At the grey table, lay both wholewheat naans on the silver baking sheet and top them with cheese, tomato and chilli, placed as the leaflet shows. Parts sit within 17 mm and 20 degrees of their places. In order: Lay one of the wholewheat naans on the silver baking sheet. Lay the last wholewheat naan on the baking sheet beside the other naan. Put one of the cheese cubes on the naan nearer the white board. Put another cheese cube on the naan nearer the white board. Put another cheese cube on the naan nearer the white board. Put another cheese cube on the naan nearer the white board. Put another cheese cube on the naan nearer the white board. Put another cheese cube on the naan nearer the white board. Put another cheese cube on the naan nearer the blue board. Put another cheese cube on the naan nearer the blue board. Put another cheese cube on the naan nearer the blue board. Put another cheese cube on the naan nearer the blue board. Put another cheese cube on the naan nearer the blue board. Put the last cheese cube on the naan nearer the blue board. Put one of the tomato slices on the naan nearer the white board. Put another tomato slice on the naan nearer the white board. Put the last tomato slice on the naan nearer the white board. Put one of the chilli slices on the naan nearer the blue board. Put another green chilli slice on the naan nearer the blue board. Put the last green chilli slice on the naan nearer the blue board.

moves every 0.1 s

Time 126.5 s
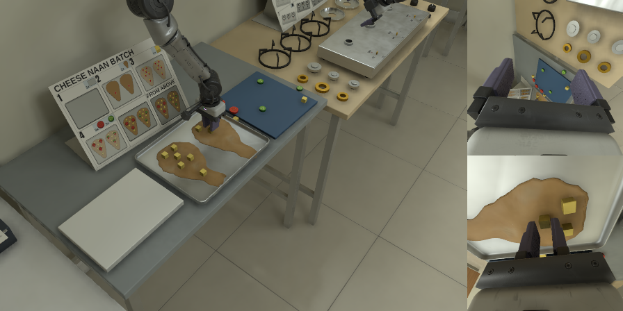C547 R483757529500600499423500564022e446640526 L615696618446571545554571454094e681640664

R526472512500511500500
R543481521501519500500
R555491527501525500500
R562496530500528500500
R563497530500528500500e531533504
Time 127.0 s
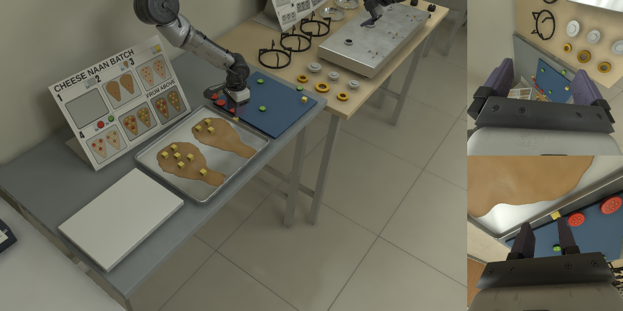C547 R505750539500600500448500586039e449645527 L615696618446571545554571454094e681640664

R563496530500528500500e535533505
R563496530500528500500e538534509
R563496531500529500500e540535513
R563497531500529500500e543535516
R563497530500528499500e545534519
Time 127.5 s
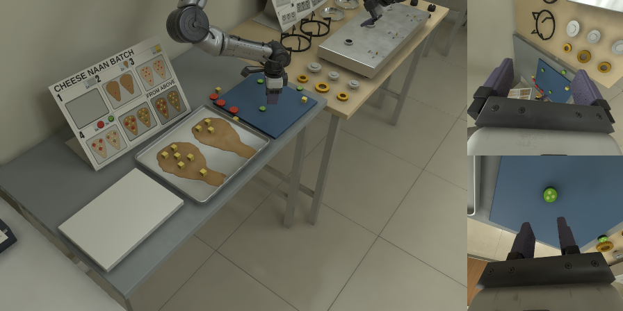C547 R537748555500600500496500600039e469663532 L615696618446571545554571454094e681640664

R563497530500528499500e547532523
R560496529500527500500e547528525
R556496527500526500500e546524526
R544497521500520500500
R529498514500513500500
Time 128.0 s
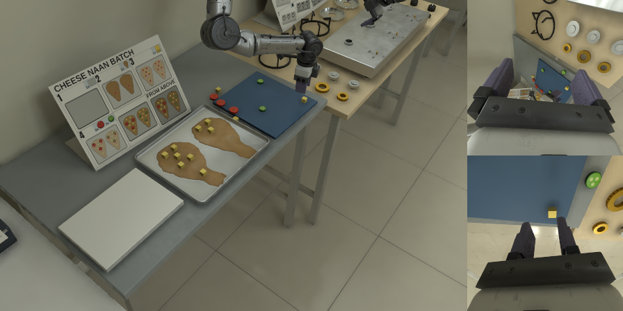C547 R566746569500600500541500591039e492676545 L615696618446571545554571454094e681640664

R514499506500507500500
hold
hold
hold
R500507501500501500500
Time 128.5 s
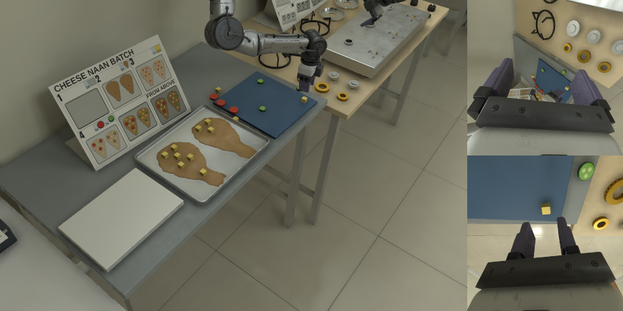C547 R570746570500600500546500589039e495677547 L615696618446571545554571454094e681640664

R501515502500503500500
R501523503500506500500
R501526502500507499500
R500524501500505500500
R500520501499502500477
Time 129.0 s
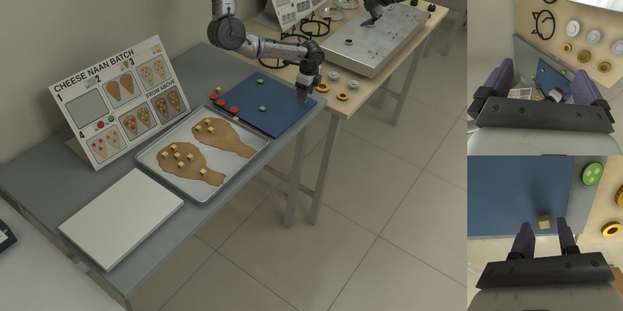C547 R570757571500600500554500584039e497680552 L615696618446571545554571454094e681640664

R501516500
R500514501
R499508500
R500503500
hold
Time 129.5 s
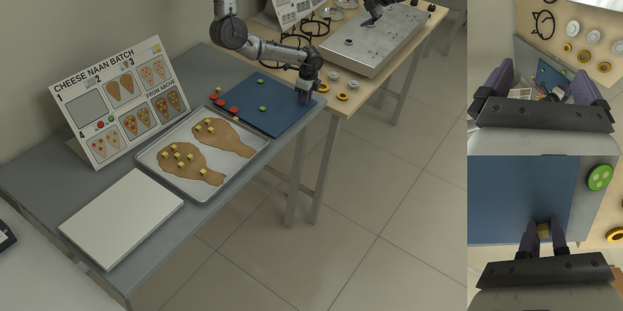C547 R570763571500600500554500584018e498681555 L615696618446571545554571454094e681640664

R500500500500500500490
hold
R500499500
R500494500
R500487499
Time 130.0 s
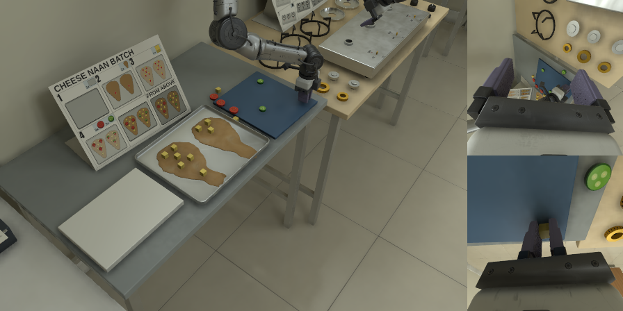C547 R570761571500600500554500584016e498681554 L615696618446571545554571454094e681640664

R500477499e495495489
R500471500
R500479500
hold
R500500500
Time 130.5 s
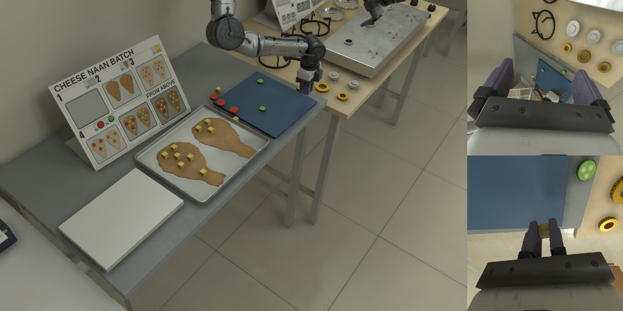C547 R570752571500600500554500584016e496679551 L615696618446571545554571454094e681640664

hold
R499500499
R491500495
R481500488
R467500479500501500500
R456501472500502500500
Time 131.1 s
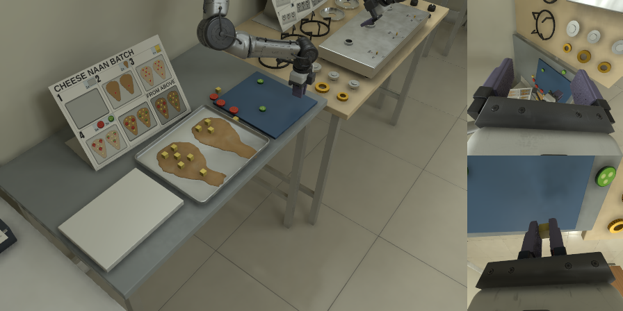C547 R563752567500600500554500584016e489678548 L615696618446571545554571454094e681640664

R448501467500502500500e453483483
R446501466500502500500e452479483
R446500465500502500500e453477485
R445501466501502500500e454475489
R445501465500502500500e457474491
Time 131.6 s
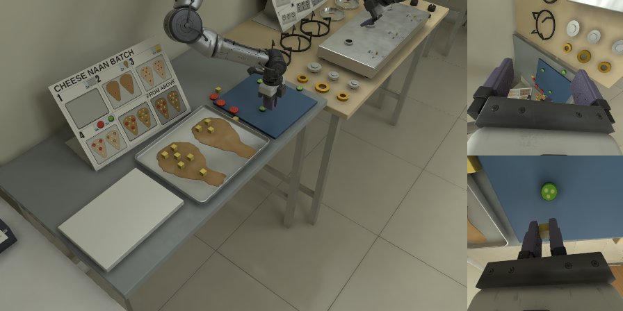C547 R536752550500600500557500582016e464667541 L615696618446571545554571454094e681640664

R445500465500502500500e459473492
R445500465500502500500e462473494
R445500465500502500500e466472495
R445501465500502500500
R446501465500502500500
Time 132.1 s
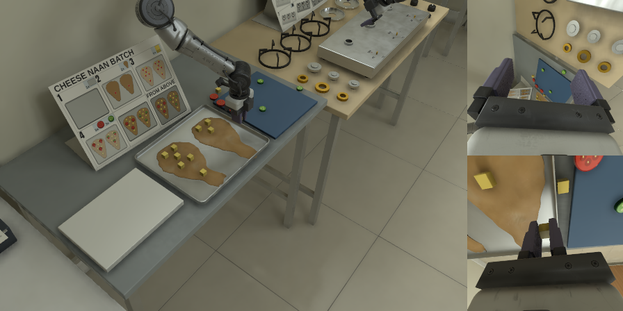C547 R505753530500600500561500580016e446653538 L615696618446571545554571454094e681640664

R448502467500503500500
R454505471
R466515479
R480524487
R492524495
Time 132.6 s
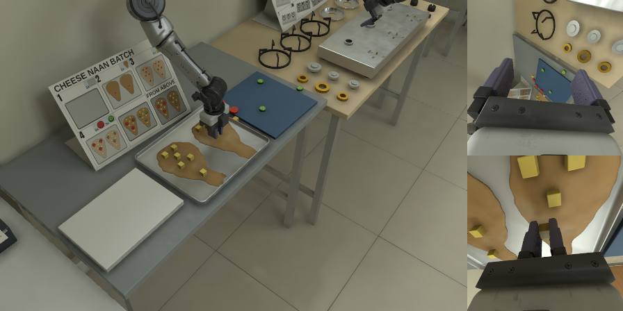C547 R487760518500600500562499578016e440648538 L615696618446571545554571454094e681640664

R498518499500500501510
R499510500500501501509
hold
R500500500499500500500
hold
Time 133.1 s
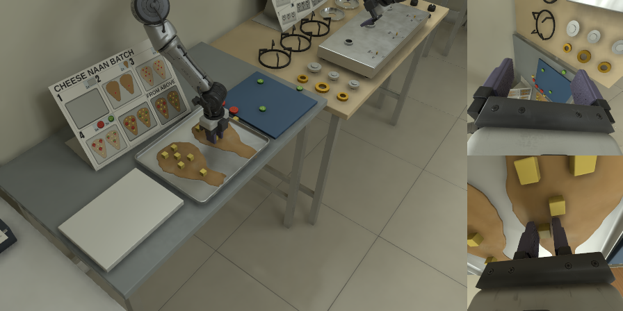C547 R487763518500600500563500578025e442651538 L615696618446571545554571454094e681640664

hold
hold
hold
R500490500
R500480501500499500504
R499472509500496500500
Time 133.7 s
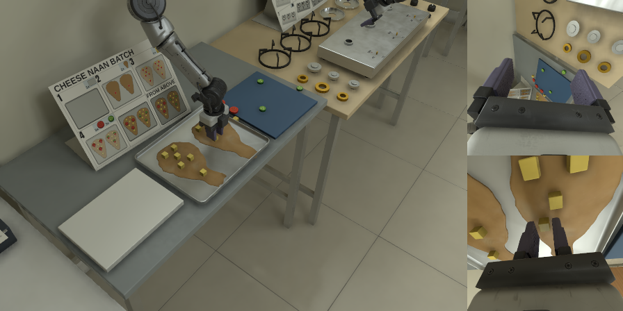C547 R487758519500600499562501579025e440649538 L615696618446571545554571454094e681640664

R500472520500491500500e482480500
R501480537501481500500e485485502
R502491548501470500500e490493505
R502498559501464500500e493500508
R502499563500463500500
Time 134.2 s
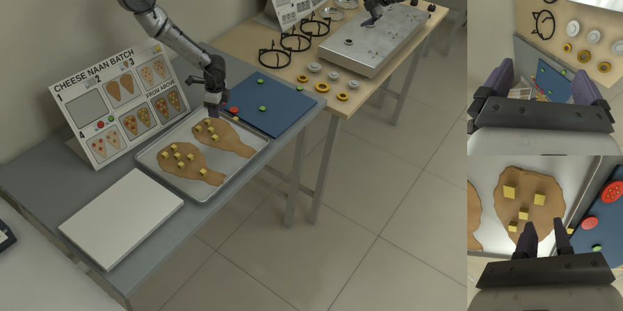C547 R487751541500600500522500598029e433643540 L615696618446571545554571454094e681640664

R502498563500463500500
R502499563500463500500
R502499563500463500500
R502498563500464500500
R502498561500465500500
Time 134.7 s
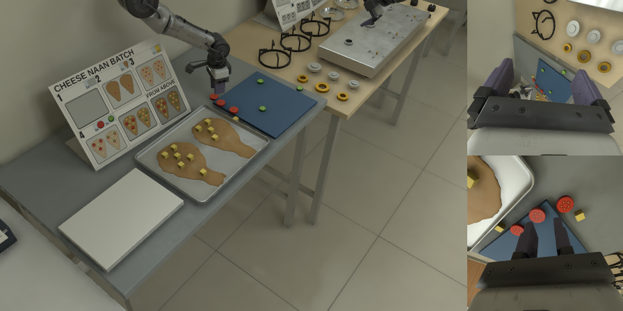C547 R488750570500600499463500593029e433648546 L615696618446571545554571454094e681640664

R501499555501468500500e509516508
R501499542501475500500e509514505
R501499527500484500500e506510504
R500500514500492500500
hold
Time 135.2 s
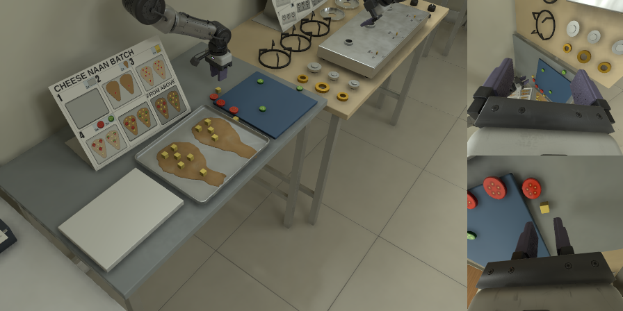C547 R488749589500600500431500572029e436655549 L615696618446571545554571454094e681640664

hold
hold
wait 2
R499510500
R499520500500499500500
R499525501
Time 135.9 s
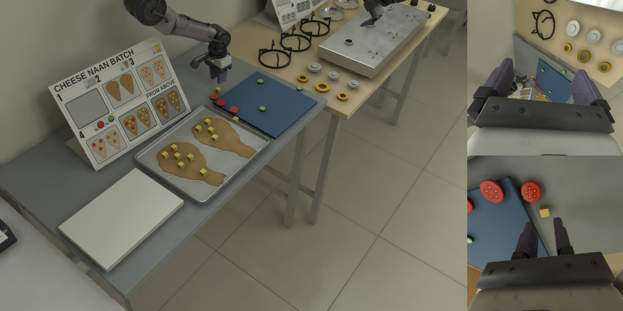C547 R488752589500600500431500572029e437656550 L615696618446571545554571454094e681640664

R499524501
R499522501
R500519500
R500511499
hold
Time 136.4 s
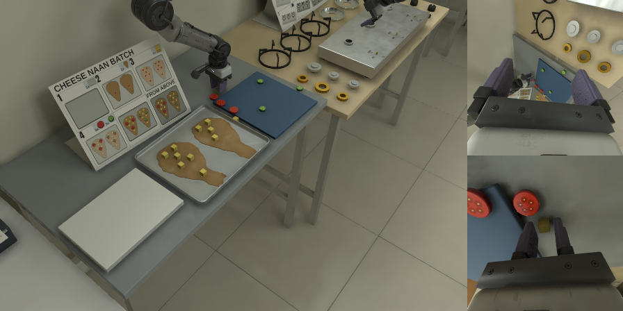C547 R488764589500600500430500571029e441661552 L615696618446571545554571454094e681640664

hold
R500500500500500500483
hold
hold
hold
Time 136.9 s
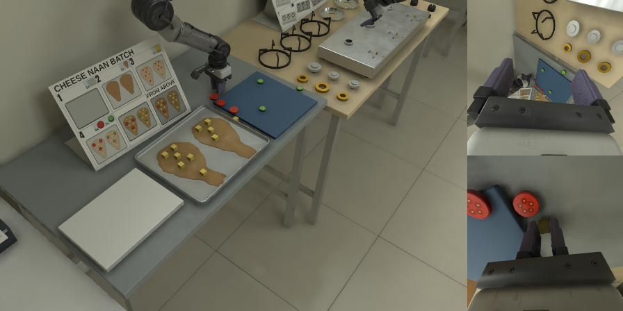C547 R488764589500600500430500571017e441661552 L615696618446571545554571454094e681640664

hold
hold
R500499500
R500494500
R500487500
R500477500
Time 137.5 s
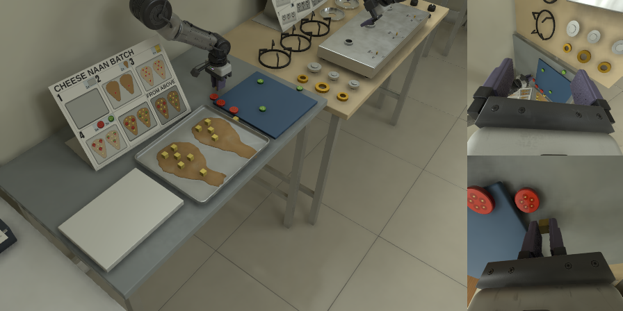C547 R488761589500600500430500571016e440660552 L615696618446571545554571454094e681640664

R500471500
R500479500e494490494
R500492500
hold
hold
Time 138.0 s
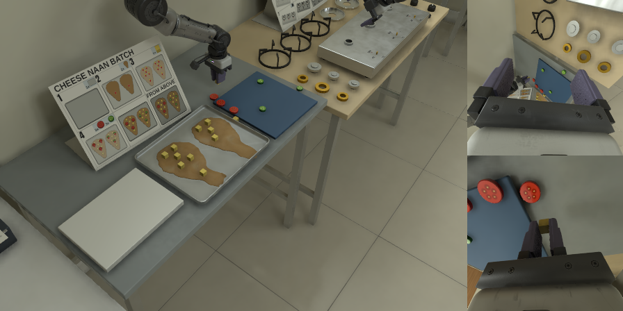C547 R488753589500600500430500571016e437656550 L615696618446571545554571454094e681640664

R500500490500499500500
R502500477
R504499459500498500500
R505499448500497500500
R506500439500496500500
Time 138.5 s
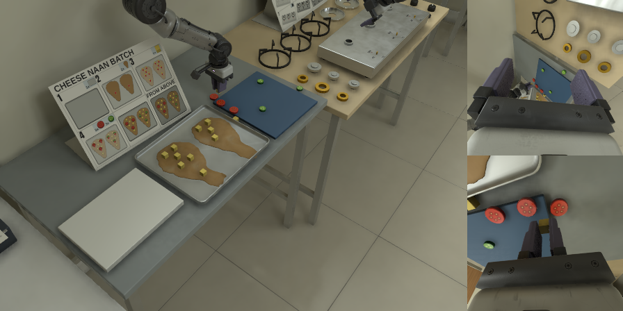C547 R490753572500600500428500569016e438651543 L615696618446571545554571454094e681640664

R506500435500497500500
R507499435500497500500e510482473
R506499435500496500500e513483473
R506500436500496500500
R506502440500496500500
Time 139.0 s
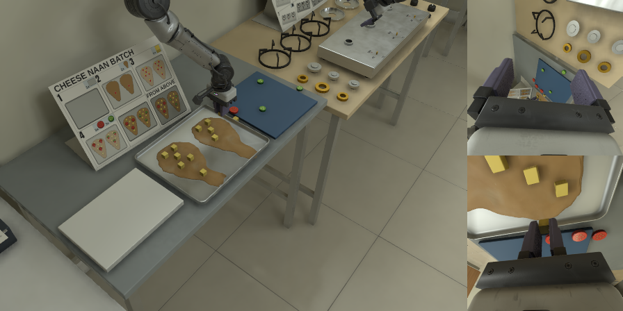C547 R492753542500600500424500565016e443643530 L615696618446571545554571454094e681640664

R505509454
R504517468
R501520485
R500516495499500500510
R499509500499500500509
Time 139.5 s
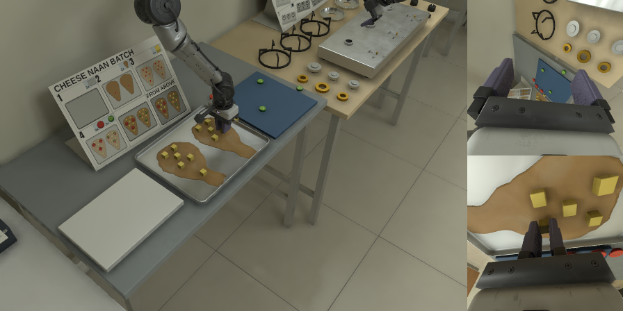C547 R494760527500600500422500563017e450645526 L615696618446571545554571454094e681640664

R500504501
hold
hold
hold
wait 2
R500490501
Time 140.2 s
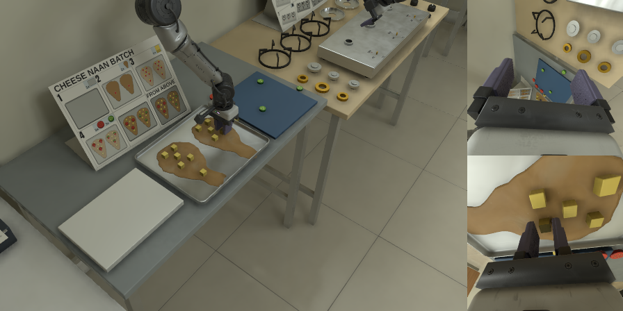C547 R494761527500600500422501563025e450645527 L615696618446571545554571454094e681640664

R502480503
R509475513
R518476527501499500500
R526483539
R528491542
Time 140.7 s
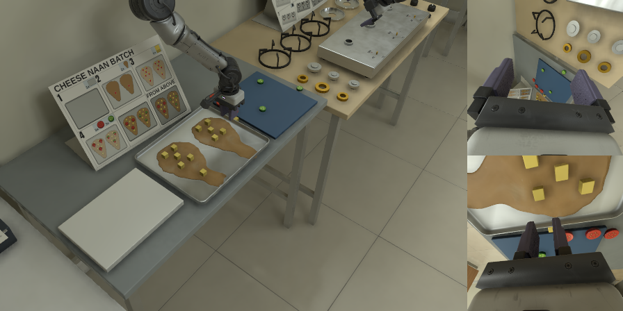C547 R500750537500600500422500562025e447643527 L615696618446571545554571454094e681640664

R524497536e512515503
R516498525
R507499511
hold
R501500500
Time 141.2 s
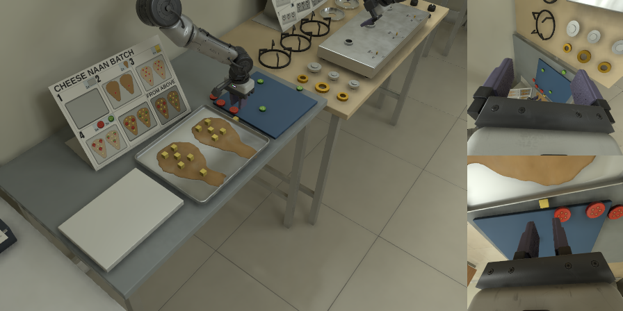C547 R507749548500600500422500562025e450647528 L615696618446571545554571454094e681640664

hold
hold
hold
R505509502500500500503
R509518505
R511525506
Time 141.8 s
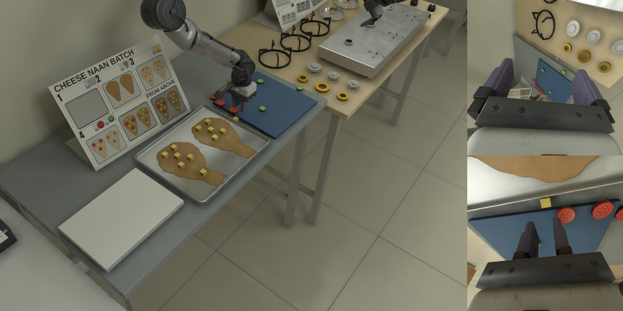C547 R510754549500600501422500562028e453650529 L615696618446571545554571454094e681640664

R509525505
R505523502
R501519502
R497511502
R494504504
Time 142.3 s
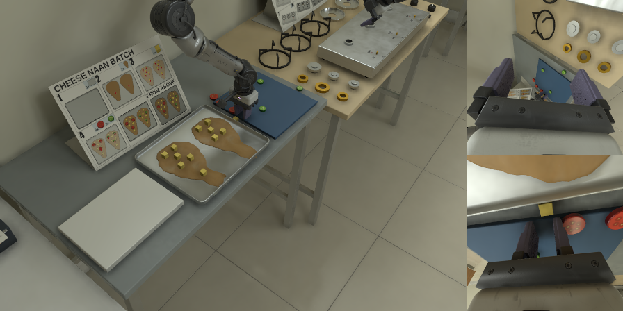C547 R511763550500600500422500562028e459657532 L615696618446571545554571454094e681640664

R493500505
R493500505
R496500502
R498500498
R497500493
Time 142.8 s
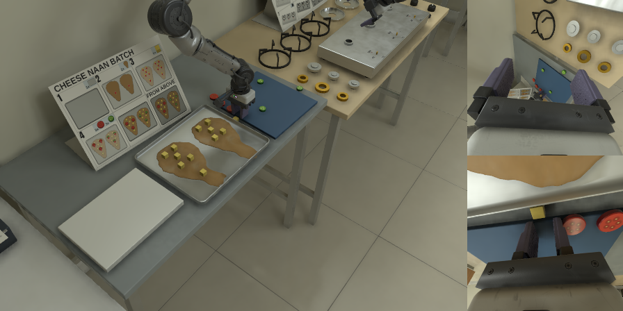C547 R509763551500600500422500562028e457657533 L615696618446571545554571454094e681640664

R495500490
R494500491
R495500493
R497501496
hold
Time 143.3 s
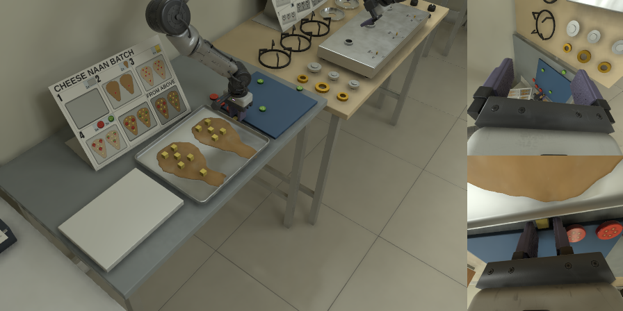C547 R506764548500600500422500562028e456655532 L615696618446571545554571454094e681640664

hold
R501500501499501500484
hold
R500500501500500500500
hold
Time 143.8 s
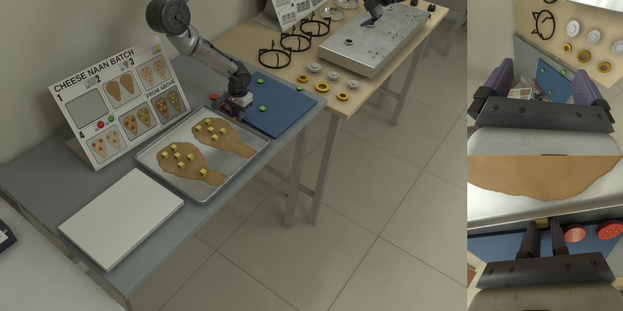C547 R507764548500600500422500563017e456655532 L615696618446571545554571454094e681640664

hold
hold
R500499500
R500494500
R500487500
R500477499
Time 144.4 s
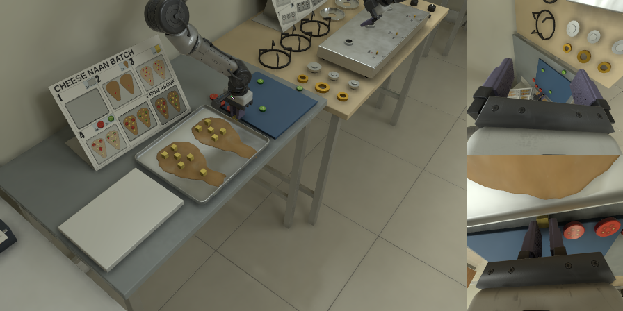C547 R507762548500600500422500563016e454654531 L615696618446571545554571454094e681640664

R499471499
R500479500
R500492501
hold
hold
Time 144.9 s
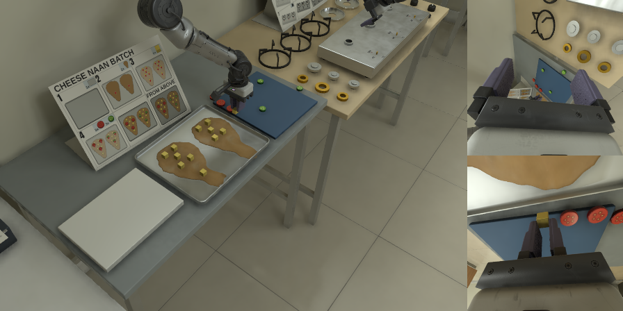C547 R507753548500600500422500563016e451650530 L615696618446571545554571454094e681640664

R500500489e504496494
R501500478
R502499460
R501499450
R501500441
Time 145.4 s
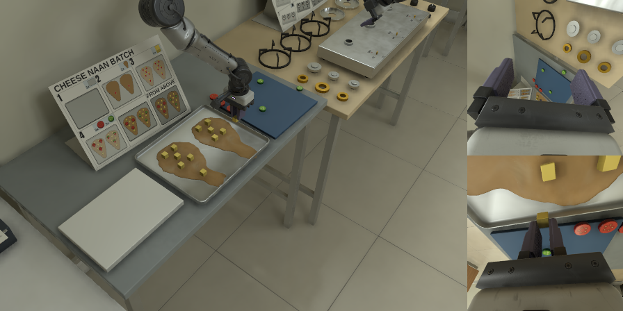C547 R507753534500600500422500563016e453646525 L615696618446571545554571454094e681640664

R502502442
R502509454
R501516469
R500519486
R500517496500500500510
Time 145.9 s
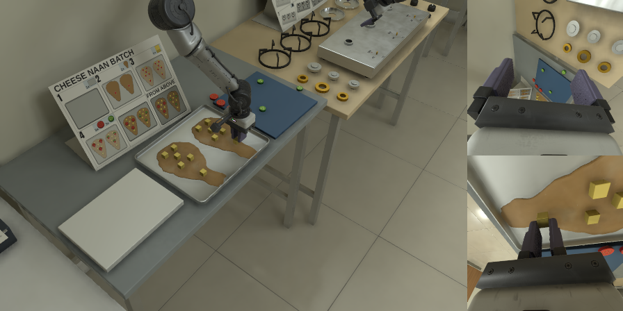C547 R508758513500600500422500563016e461645521 L615696618446571545554571454094e681640664

R500510500500500500509
hold
hold
hold
hold
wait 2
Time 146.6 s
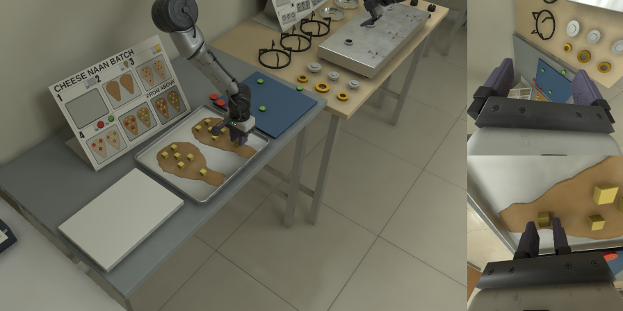C547 R508761513500600500422500563025e462647521 L615696618446571545554571454094e681640664

R500490501
R499480504500502500518
R498475510500510500500e483486499
R497479520500521500500e480491505
R496486530500534500500
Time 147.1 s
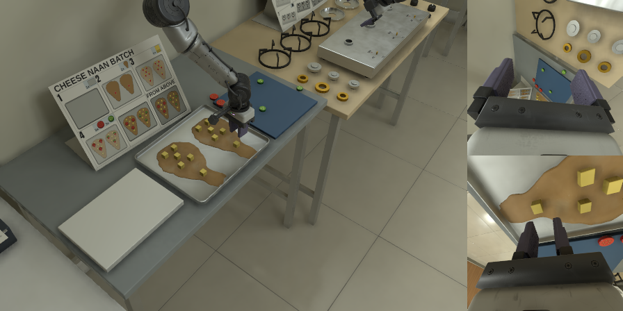C547 R507753516500600500428500570027e456642521 L615696618446571545554571454094e681640664

R494492537500544500500
R494496541500549500500
R495497542500550500500
R494497543501551500500
R493496543501551500500e481511525
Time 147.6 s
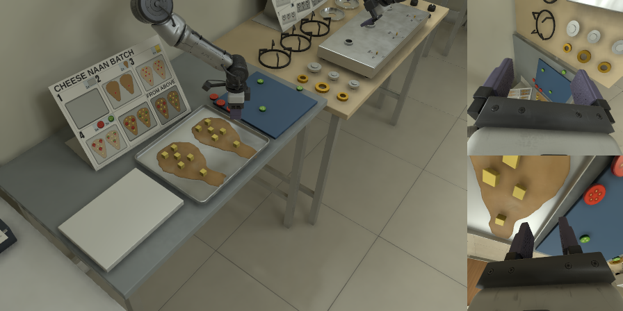C547 R504749538500600500509500600043e444648534 L615696618446571545554571454094e681640664

R493496543500550500500e483510525
R495496542500548500500
R495497536500541500500
R496498526500532500500
R498499514500518500500
